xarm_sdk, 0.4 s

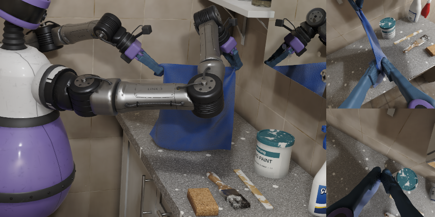R 520 -517 1231, 59 -31 -74, -48 -88 -1, 2. L 355 -316 1210, 39 -70 -60, -88 -48 0, 2. Camera -1140 -1096 1674, 84 42 -33, 47 -88 7
right.set_servo_cartesian([520.2, -517.3, 1231.3, -179.5, -42.0, -28.8])
right.set_gripper_position(15)
left.set_servo_cartesian([354.6, -315.7, 1209.9, 179.9, -53.3, -61.1])
left.set_gripper_position(19)

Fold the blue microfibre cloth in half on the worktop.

right.set_servo_cartesian([524.4, -532.7, 1231.6, -179.7, -42.4, -28.1])
right.set_gripper_position(2)
left.set_servo_cartesian([343.1, -318.6, 1231.9, 179.7, -53.1, -61.9])
left.set_gripper_position(1)
